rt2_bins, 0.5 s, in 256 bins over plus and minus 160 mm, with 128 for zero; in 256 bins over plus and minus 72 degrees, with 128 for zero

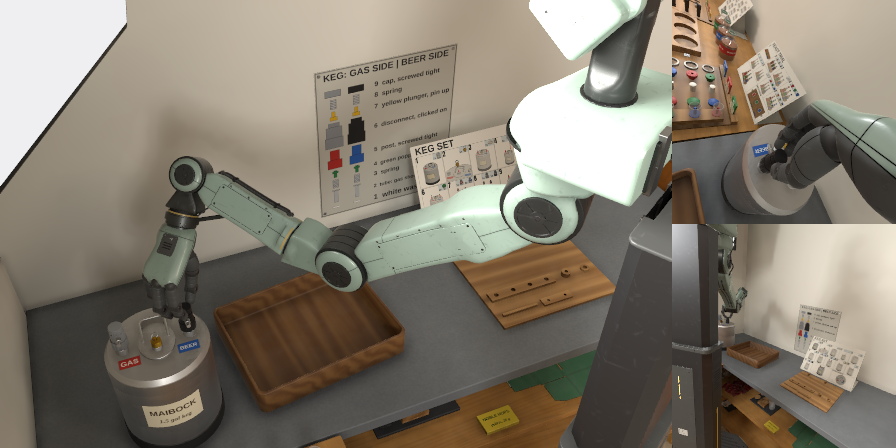R 666 266 1082, 0 0 -100, -25 97 0, 22, tips 19 33 149, 31 74 150, 8 74 150, -13 48 80. Base. Camera -234 819 2115, 51 -58 -64, -76 -64 -3

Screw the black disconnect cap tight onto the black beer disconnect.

0 128 128 128 128 128 95 244 130 139 125 127 126 127 128 126 127 128 128 123 128 128 128
